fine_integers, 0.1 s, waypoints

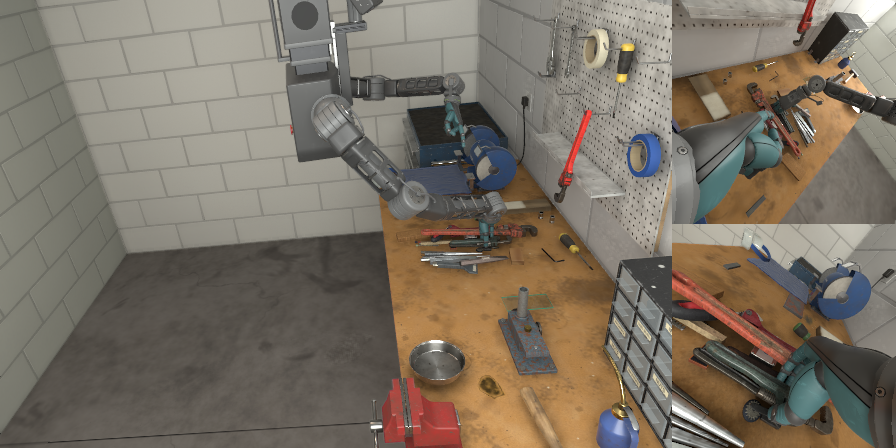R 556 -138 27, 2 -1 -100, 22 97 -1, 35, tips 15 16 125, 22 66 126, 4 66 126, -12 69 122. L 467 134 360, -79 -33 -51, -60 54 59, 0, tips 25 -84 87, 27 -143 97, 5 -40 64, -10 -37 59. Camera -38 -1742 1061, 3 88 -48, 99 -9 -11
55556,-13756,2657,3526,31001,-194,3506,1528,1588,12469,2205,6553,12581,432,6634,12606,-1224,6882,12182,46666,13393,35988,11497,-17697,-2122,0,2484,-8389,8667,2671,-14320,9720,526,-4032,6376,-983,-3744,5895

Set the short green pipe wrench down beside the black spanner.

55558,-13709,2642,3526,31045,-208,4922,1523,1219,12381,2156,7712,12530,432,7595,12557,-1224,7603,12183,46670,13391,35997,11494,-17782,-2054,0,2511,-8423,8650,2713,-14308,9750,527,-3985,6371,-1032,-3722,5936
